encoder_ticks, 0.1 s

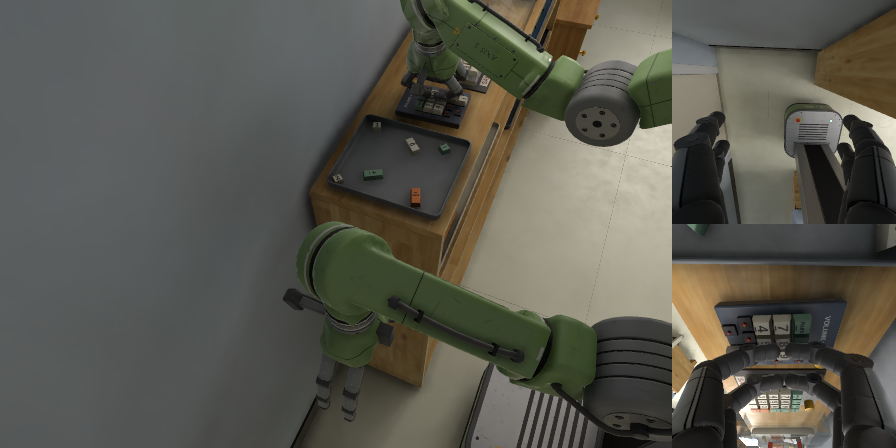R joints 7 2 34 78 107 141 110, 507 -330 37, 1 -31 -95, 100 2 0, 3, tips 18 -11 130, 18 9 130, -18 9 129, -18 -8 129. L joints 7 -32 72 74 118 150 -159, 419 242 63, 0 0 -100, 0 -100 0, 126, tips 18 74 147, 18 -74 147, -18 -74 147, -18 74 147. Torso joints 758. Base. Camera 284 452 749, 31 -48 -82, -90 -43 -9
2132,2070,2429,2933,3261,3652,3296,3,18,-11,130,18,9,130,-18,9,129,-18,-8,129,2133,1681,2869,2884,3395,3752,238,126,18,74,147,18,-74,147,-18,-74,147,-18,74,147,758,0,0,2048

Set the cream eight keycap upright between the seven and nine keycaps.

2131,2076,2422,2930,3258,3650,3315,3,18,-11,129,18,9,130,-18,8,130,-18,-8,130,2133,1682,2869,2884,3395,3752,238,126,18,74,147,18,-74,147,-18,-74,147,-18,74,147,758,0,0,2048
